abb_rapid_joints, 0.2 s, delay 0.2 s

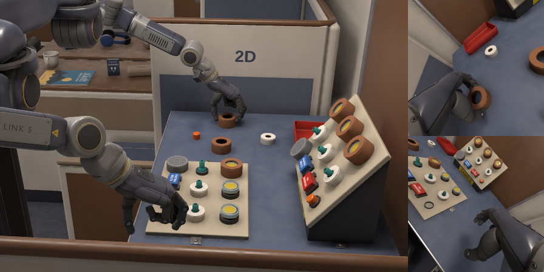R joints 94 104 -110 136 64 -33 35, 341 -250 132, 0 0 -100, 94 34 0, 68, tips 15 5 124, 24 88 126, 6 88 126, -10 40 66, -22 39 59. L joints 87 85 -115 89 80 -28 7, 459 461 26, -1 1 -100, -100 0 1, 51, tips 15 -15 124, 24 -81 125, 6 -81 125, -10 -40 64, -21 -39 58. Torso joints 619. Base. Camera 489 -989 699, -6 89 -46, 100 7 0
T_ROB_R: MoveAbsJ [93.9,103.9,-109.7,135.8,63.7,-33.1,35.4], vmax, fine, tool0;
T_ROB_R: g_MoveTo 67.8;
T_ROB_R: Set_thumb [15.1,5.3,124.4];
T_ROB_R: Set_index [23.5,88.1,125.5];
T_ROB_R: Set_middle [6.2,88.1,125.6];
T_ROB_R: Set_ring [-9.9,39.9,66.1];
T_ROB_R: Set_little [-21.5,38.8,59.5];
T_ROB_L: MoveAbsJ [87.4,85.1,-115.4,88.5,80.4,-28.1,6.6], vmax, fine, tool0;
T_ROB_L: g_MoveTo 51.0;
T_ROB_L: Set_thumb [15.0,-15.1,124.1];
T_ROB_L: Set_index [23.7,-81.4,125.2];
T_ROB_L: Set_middle [6.3,-80.7,124.8];
T_ROB_L: Set_ring [-10.1,-40.1,64.4];
T_ROB_L: Set_little [-21.1,-39.2,57.9];
Set_torso [618.8];
Set_base [0.0,0.0,0.0];

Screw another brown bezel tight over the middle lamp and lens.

T_ROB_R: MoveAbsJ [93.9,103.2,-110.2,135.7,62.7,-33.2,35.5], vmax, fine, tool0;
T_ROB_R: g_MoveTo 67.9;
T_ROB_R: Set_thumb [15.1,5.4,124.5];
T_ROB_R: Set_index [23.5,88.3,125.5];
T_ROB_R: Set_middle [6.1,89.0,125.6];
T_ROB_R: Set_ring [-9.9,40.0,65.7];
T_ROB_R: Set_little [-21.3,38.9,59.6];
T_ROB_L: MoveAbsJ [87.7,87.7,-114.4,90.8,81.4,-29.3,8.1], vmax, fine, tool0;
T_ROB_L: g_MoveTo 35.3;
T_ROB_L: Set_thumb [16.0,-35.1,121.1];
T_ROB_L: Set_index [22.7,-69.3,124.2];
T_ROB_L: Set_middle [6.3,-68.6,122.7];
T_ROB_L: Set_ring [-10.1,-40.1,61.4];
T_ROB_L: Set_little [-19.9,-39.3,54.5];
Set_torso [621.4];
Set_base [-0.1,0.0,0.0];
